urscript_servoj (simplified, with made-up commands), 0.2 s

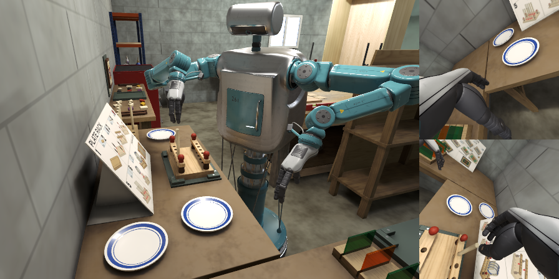R joints 83 35 -63 122 60 -85 44, 464 -65 236, 3 0 -100, 81 58 3, 18, tips 15 30 124, 24 63 125, 6 63 125. L joints 34 94 -48 134 44 -48 61, 401 369 105, 0 0 -100, -100 0 0, 96, tips 15 12 123, 21 -106 124, 4 -106 125. Torso joints 287. Base. Camera 1000 613 516, -67 -63 -39, -69 72 1
right: servoj([1.4426, 0.6156, -1.1069, 2.1364, 1.0481, -1.4763, 0.7652])
right: rq_move(208)
right: set_thumb([0.015, 0.030, 0.124])
right: set_index([0.024, 0.063, 0.125])
right: set_middle([0.006, 0.063, 0.125])
left: servoj([0.5957, 1.6492, -0.8391, 2.3368, 0.7629, -0.8389, 1.0640])
left: rq_move(0)
left: set_thumb([0.015, 0.012, 0.123])
left: set_index([0.021, -0.106, 0.124])
left: set_middle([0.004, -0.106, 0.125])
set_torso([0.287])
set_base([0.000, 0.000, 0.0000])

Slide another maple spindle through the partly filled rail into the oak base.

right: servoj([1.4416, 0.6166, -1.1072, 2.1365, 1.0474, -1.4750, 0.7645])
right: rq_move(207)
left: servoj([0.5960, 1.6485, -0.8386, 2.3372, 0.7630, -0.8404, 1.0639])
set_base([0.000, 0.000, -0.0033])
